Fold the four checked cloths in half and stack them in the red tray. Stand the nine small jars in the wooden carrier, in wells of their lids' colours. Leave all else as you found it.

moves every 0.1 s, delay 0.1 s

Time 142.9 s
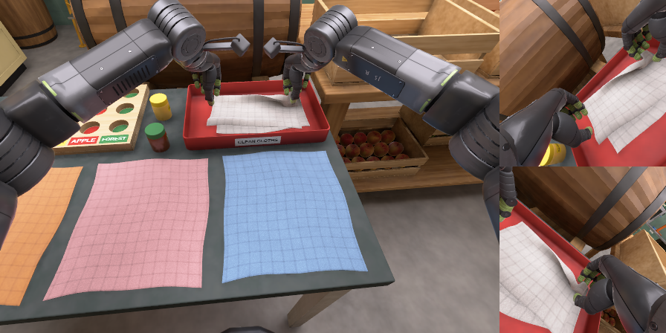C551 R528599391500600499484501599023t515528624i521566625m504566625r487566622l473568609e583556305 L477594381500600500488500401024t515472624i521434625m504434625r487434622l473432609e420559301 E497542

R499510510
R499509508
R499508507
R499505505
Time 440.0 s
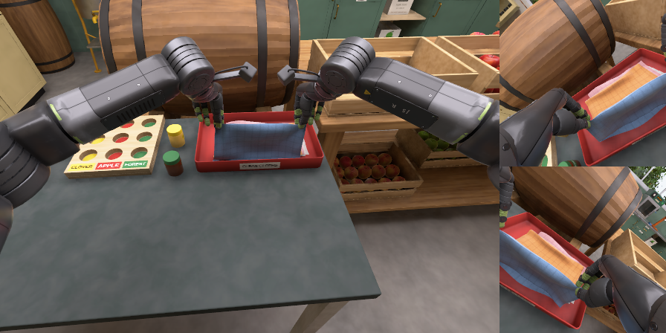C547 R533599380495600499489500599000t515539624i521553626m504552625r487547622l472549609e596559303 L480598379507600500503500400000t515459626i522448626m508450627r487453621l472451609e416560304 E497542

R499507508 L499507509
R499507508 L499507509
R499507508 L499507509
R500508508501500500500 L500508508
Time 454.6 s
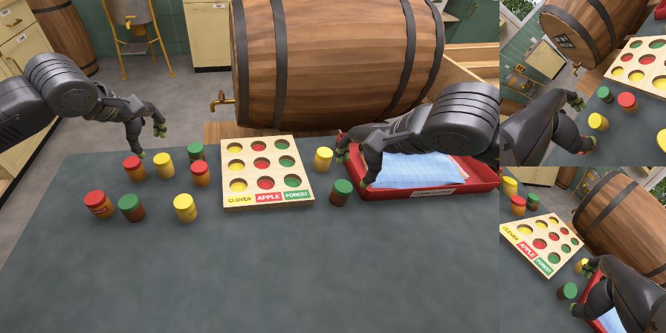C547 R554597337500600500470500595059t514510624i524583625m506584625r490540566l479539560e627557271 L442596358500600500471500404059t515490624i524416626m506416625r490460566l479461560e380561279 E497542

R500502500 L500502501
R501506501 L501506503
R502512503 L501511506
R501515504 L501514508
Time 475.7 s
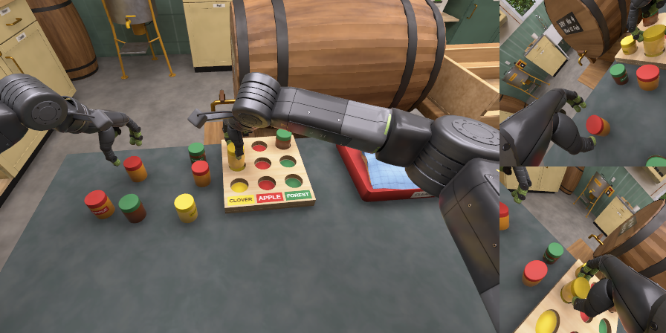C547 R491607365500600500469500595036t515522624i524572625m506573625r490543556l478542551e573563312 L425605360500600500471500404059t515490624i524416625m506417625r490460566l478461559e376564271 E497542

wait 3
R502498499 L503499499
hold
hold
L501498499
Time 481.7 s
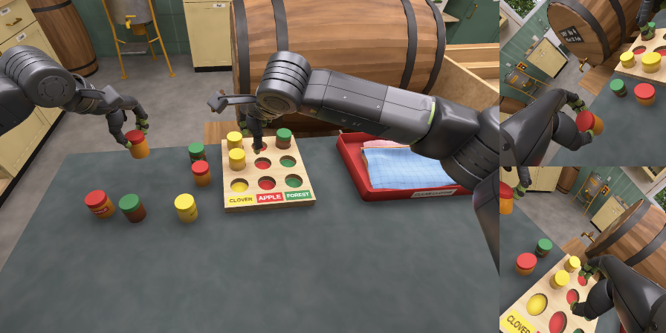C547 R503597361500600501471499596051t514513624i524579625m507580625r490541566l478540559e583558309 L434595363500600500471500404037t515478624i524427625m507426625r490457556l478458551e379561276 E497542

R534497487 L536498509
R533496487500502500500 L535498509
R533496488500502500500 L536498509
R534497488500502500500 L537499510
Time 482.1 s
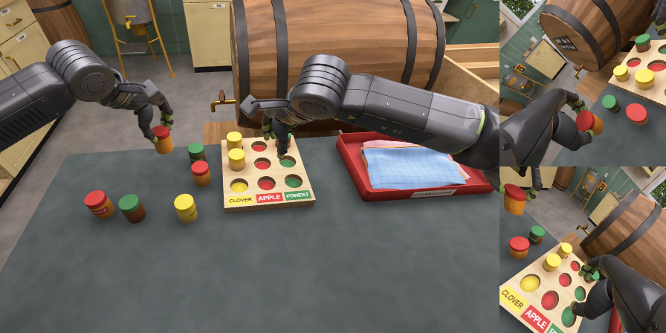C547 R516596356500600500474500596051t514513624i524579625m507580625r490541566l478540559e595558304 L448595367500600500471500404037t515478624i524427625m507426625r490457556l478458551e387560285 E497542

R534497488 L537499510e525497521
R534497487500502500500 L536499509
R533497487 L535498509
R533496487499502500500 L536498509
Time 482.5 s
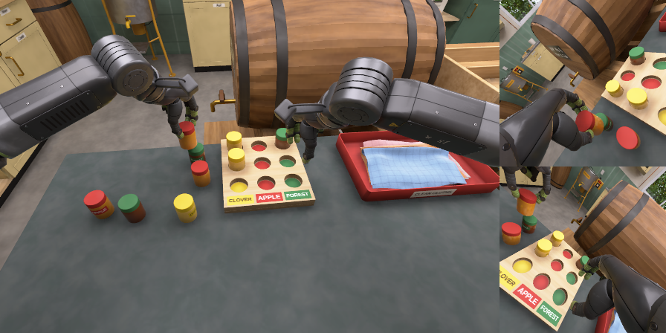C547 R530595351500600501476499597051t514513624i524579625m507580625r490541566l478540559e606558296 L462595371500600500471500404037t515478624i524427625m507426625r490457556l478458551e396559293 E497542

R533496488499502500500 L536498509
R532496488500502500500 L535498509
R532497487500502499500 L535498509
R532497487 L535498510e533496514
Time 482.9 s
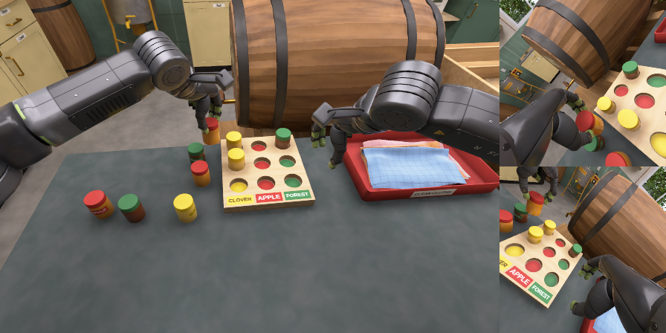C547 R545594346500600500479500598051t514513624i524579625m507580625r490541566l478540559e619557284 L478595375500600500471500404037t515478624i524427625m507426625r490457556l478458551e411559302 E497542

R532497488500502500500 L535499510e533495512
R532496488500502500500 L535498509e534496511
R532496487500502500500 L534498509e535497510
R532496487500502500500 L534498509e536497508
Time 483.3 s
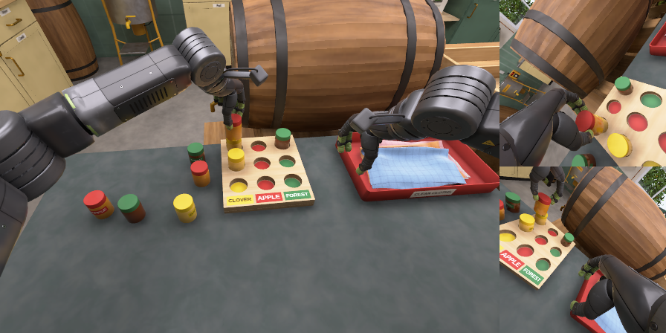C547 R556593342500600500481500598051t514513624i524579625m507580625r490541566l478540559e625557275 L491595379500600500471500404037t515478624i524427625m507426625r490457556l478458551e421558306 E497542

R532496488 L533500509e537498506
R529497488499502500500 L529505507e533501504
R526497489 L523512506e527505502
R522497491 L514517504
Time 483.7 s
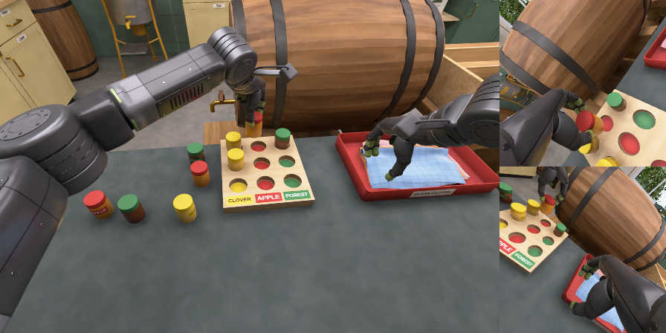C547 R570592337500600500484500599051t514513624i524579625m507580625r490541566l478540559e631555260 L505598383500600500471500404037t515478624i524427625m507426625r490457556l478458551e438558309 E497542

R520497492500501499500 L507519502
R516497493 L502517500
R513497494500501500500 L499514499
R510498495 L499510498
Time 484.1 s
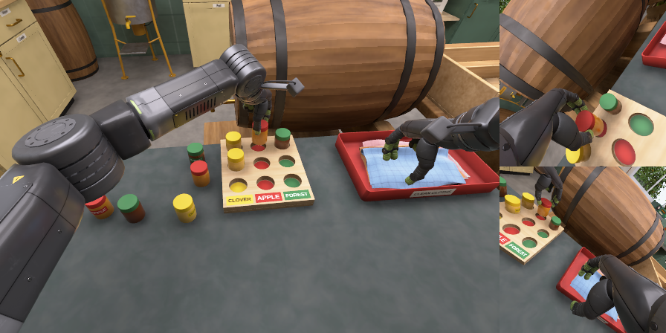C547 R577592335500600500485500599051t514513624i524579625m507580625r490541566l478540559e633555254 L507604384500600500471500404037t515478624i524427625m507426625r490457556l478458551e440561308 E497542

R507498496500501500500 L499507499
L499503499
hold
R499499499
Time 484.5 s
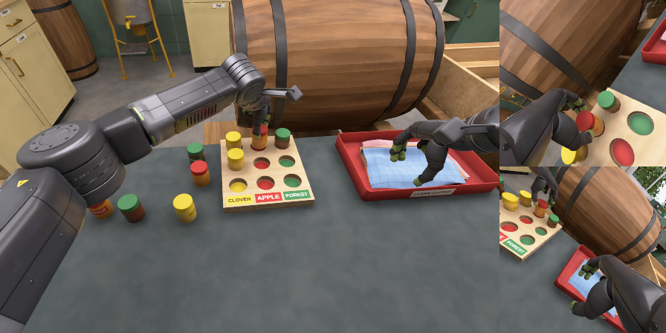C547 R579591334500600500486500599051t514513624i524579625m507580625r490541566l478540559e634555251 L507607384500600500471500404037t515478624i524427625m507426625r490457556l478458551e440563308 E497542

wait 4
R498499499 L497498499
hold
hold
R498498499
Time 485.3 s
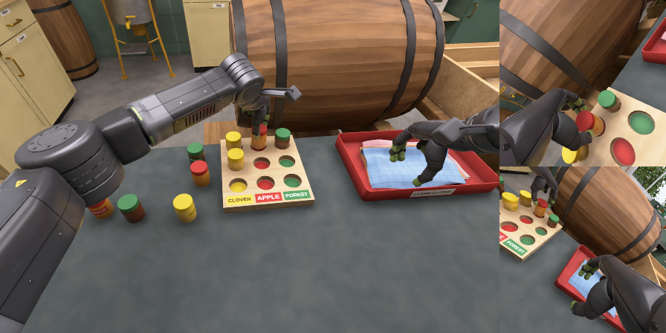C547 R579592334500600500486500599051t514513624i524579625m507580625r490541566l478540559e634555251 L506607384500600500471500404037t515478624i524427625m507426625r490457556l478458551e440563308 E497542

Lt503480496i499511498
hold
L499499498
L499501499
L499502499
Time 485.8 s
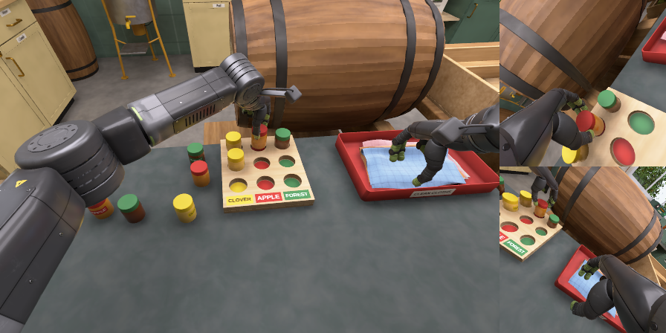C547 R579592334500600500486500599051t514513624i524579625m507580625r490541566l478540559e634555251 L506607384500600500471500404037t516478625i524427625m507427625r490457556l478458551e439563308 E497542

L499502499
L499501499
L499501499
L499502499
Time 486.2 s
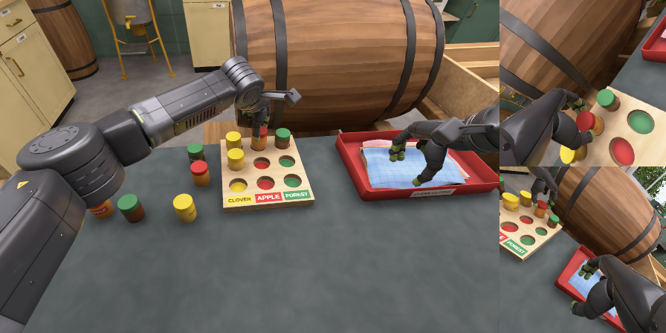C547 R579592334500600500486500599051t514513624i524579625m507580625r490541566l478540559e634555251 L506609384500600500471500404037t516478625i524427625m507427625r490457556l478458551e440564308 E497542

L499503499
L499504499
L499504499
L499504499t501479494
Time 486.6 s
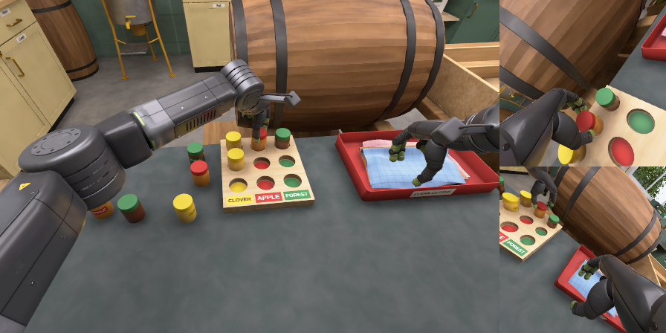C547 R579592334500600500486500599051t514513624i524579625m507580625r490541566l478540559e634555251 L506611384500600500471500404037t516478625i524427625m507427625r490457556l478458551e440565308 E497542

L499503499
L499502499
hold
L499500499
